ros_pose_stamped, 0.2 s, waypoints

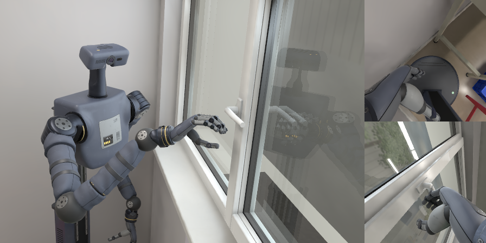R 668 -154 1509, 94 19 -29, 24 24 94, 37, tips 15 21 124, 22 74 126, 4 72 125, -12 73 122, -28 75 109. L 87 98 690, -42 -62 -66, -68 -26 68, 96, tips 15 12 123, 21 -106 124, 4 -106 125, -13 -107 122, -28 -105 102. Camera 1133 -1167 1964, -47 81 -35, 85 52 6
right_pose: {position: {x: 0.6679, y: -0.1538, z: 1.5091}, orientation: {x: 0.448, y: 0.666, z: 0.422, w: 0.421}}
right_gripper: {position: 0.0370}
right_thumb: {thumb_x: 0.0153, thumb_y: 0.0213, thumb_z: 0.1242}
right_index: {index_x: 0.0218, index_y: 0.0744, index_z: 0.1258}
right_middle: {middle_x: 0.0040, middle_y: 0.0723, middle_z: 0.1253}
right_ring: {ring_x: -0.0124, ring_y: 0.0727, ring_z: 0.1217}
right_little: {little_x: -0.0276, little_y: 0.0749, little_z: 0.1090}
left_pose: {position: {x: 0.0871, y: 0.0982, z: 0.6902}, orientation: {x: 0.793, y: -0.449, z: -0.034, w: 0.411}}
left_gripper: {position: 0.0960}
left_thumb: {thumb_x: 0.0153, thumb_y: 0.0120, thumb_z: 0.1231}
left_index: {index_x: 0.0211, index_y: -0.1059, index_z: 0.1242}
left_middle: {middle_x: 0.0041, middle_y: -0.1063, middle_z: 0.1253}
left_ring: {ring_x: -0.0126, ring_y: -0.1069, ring_z: 0.1215}
left_little: {little_x: -0.0282, little_y: -0.1045, little_z: 0.1021}

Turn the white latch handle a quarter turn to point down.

right_pose: {position: {x: 0.6670, y: -0.1811, z: 1.5357}, orientation: {x: 0.440, y: 0.673, z: 0.431, w: 0.409}}
right_gripper: {position: 0.0365}
right_thumb: {thumb_x: 0.0149, thumb_y: 0.0208, thumb_z: 0.1247}
right_index: {index_x: 0.0216, index_y: 0.0729, index_z: 0.1255}
right_middle: {middle_x: 0.0040, middle_y: 0.0725, middle_z: 0.1253}
right_little: {little_x: -0.0276, little_y: 0.0748, little_z: 0.1090}
left_pose: {position: {x: 0.0871, y: 0.0984, z: 0.6901}, orientation: {x: 0.793, y: -0.449, z: -0.034, w: 0.410}}
